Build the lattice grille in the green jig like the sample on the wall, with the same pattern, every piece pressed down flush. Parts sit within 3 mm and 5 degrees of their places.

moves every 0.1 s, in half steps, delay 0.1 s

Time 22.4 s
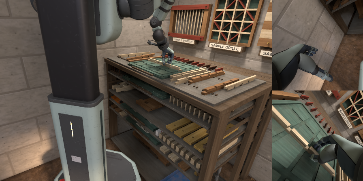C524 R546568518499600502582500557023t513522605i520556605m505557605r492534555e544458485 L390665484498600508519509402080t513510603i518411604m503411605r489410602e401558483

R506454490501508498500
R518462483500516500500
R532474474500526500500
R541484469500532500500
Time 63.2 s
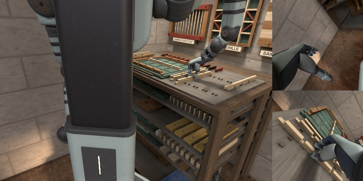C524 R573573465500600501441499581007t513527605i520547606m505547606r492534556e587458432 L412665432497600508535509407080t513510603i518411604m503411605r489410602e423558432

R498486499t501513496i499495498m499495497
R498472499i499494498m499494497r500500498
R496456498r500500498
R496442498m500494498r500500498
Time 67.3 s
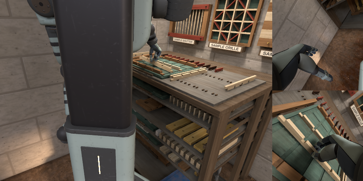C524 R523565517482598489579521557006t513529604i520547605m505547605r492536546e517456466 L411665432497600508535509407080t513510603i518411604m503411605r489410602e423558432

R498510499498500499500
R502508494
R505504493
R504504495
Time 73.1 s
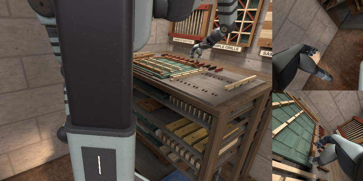C524 R589558508492598520464478591040t512513604i520565605m505565605r492533555e582462443 L412665432497600508535509407080t513510603i518411604m503411605r489410602e423558433

R548508494505470504500
R539514494506474502500
R530518495504480502500
R517518496502490501500
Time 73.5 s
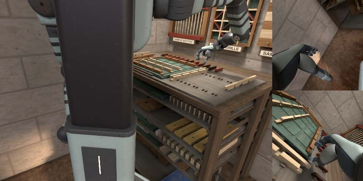C524 R600561506486597521446474580040t512513604i520565605m505565605r492533555e590477439 L412665432497600508535509407080t513510603i518411604m503411605r489410602e423558433

R505516498
R498508499
R496500498500500500500
hold
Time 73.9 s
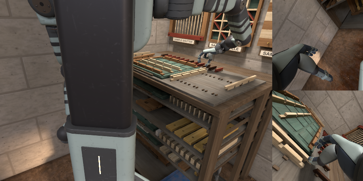C524 R602564506485597521444474578040t512513604i520565605m505565605r492533555e591485438 L412665432497600508535509407080t513510603i518411604m503411605r489410602e423558432

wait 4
R494496498
hold
R496496498
hold
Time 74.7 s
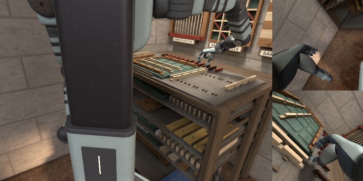C524 R601564506485597521444474578040t512513604i520565605m505565605r492533555e591485438 L412665432497600508535509407080t513510603i518411604m503411605r489410602e423558432

hold
R502506496
R507516494503500499500
R505522493
R500520494
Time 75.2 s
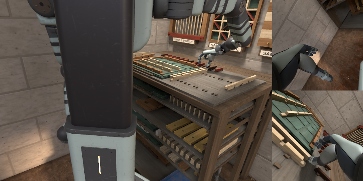C524 R602566506485596522444474578040t512513604i520565605m505565605r492533555e591488437 L412665432497600508535509407080t513510603i518411604m503411605r489410602e423558432

R492510493
R485502489
R478498485
R473496480
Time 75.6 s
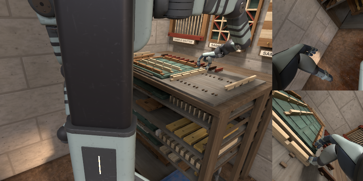C524 R601569504485596522444473578040t512513604i520565605m505565605r492533555e591489438 L412665432497600508535509407080t513510603i518411604m503411605r489410602e423558433

R467496476
R463498470
R460498466500502500500
R455496467
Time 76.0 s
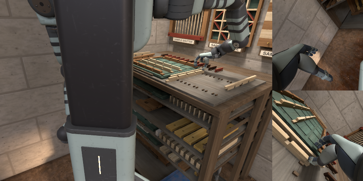C524 R594569499485596522444473578040t512513604i520565605m505565605r492533555e590481439 L412665432497600508535509407080t513510603i518411604m503411605r489410602e423558432

R455496467
R455498467
R457498467
R461498469
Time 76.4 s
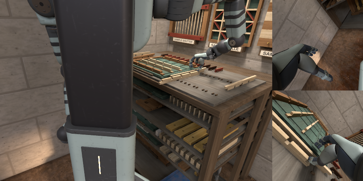C524 R584569492485596522444473579040t512513604i520565605m505565605r492533555e588473440 L412665432497600508535509407080t513510603i518411604m503411605r489410602e423558432

R466498473
R472498480
R478498485
R483498489
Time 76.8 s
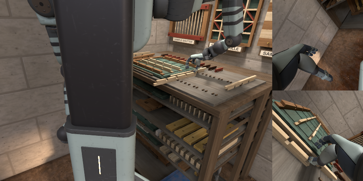C524 R577569487485596522444473578040t512513604i520565605m505565605r492533555e587469441 L412665432497600508535509407080t513510603i518411604m503411605r489410602e423558433

R493494495
R501488498
R502476501
R500468500
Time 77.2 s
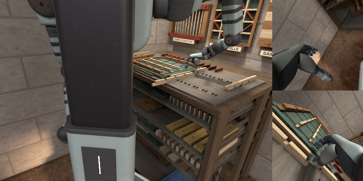C524 R576567487485596522444473578040t512513604i520565605m505565605r492533555e586468441 L412665432497600508535509407080t513510603i518411604m503411605r489410602e423558433

R498476499501500498500
R499490497
hold
hold
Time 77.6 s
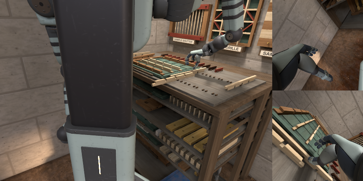C524 R576563487485596522444473578040t512513604i520565605m505565605r492533555e585464440 L412665432497600508535509407080t513510603i518411604m503411605r489410602e423558433

hold
hold
R496492498
R496486498
R498478499
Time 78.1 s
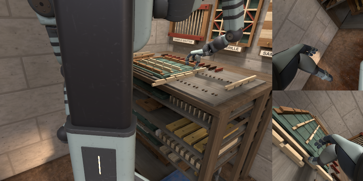C524 R576563487485596522444473578040t512513604i520565605m505565605r492533555e585464440 L412665432497600508535509407080t513510603i518411604m503411605r489410602e423558433

R499474497
R499478497
R497484497
hold
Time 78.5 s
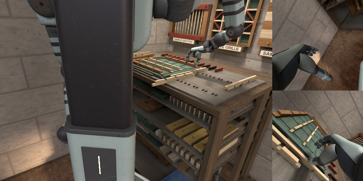C524 R576559487485596522444473578040t512513604i520565605m505565605r492533555e583460439 L412665432497600508535509407080t513510603i518411604m503411605r489410602e423558433

R498496499
hold
hold
B500501500
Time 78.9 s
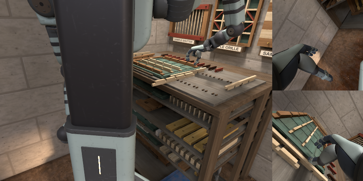C524 R576558487485596522444473578040t512513604i520565605m505565605r492533555e583459439 L412665432497600508535509407080t513510603i518411604m503411605r489410602e423558433

B504505498
B510514494
B517525489
B524534485
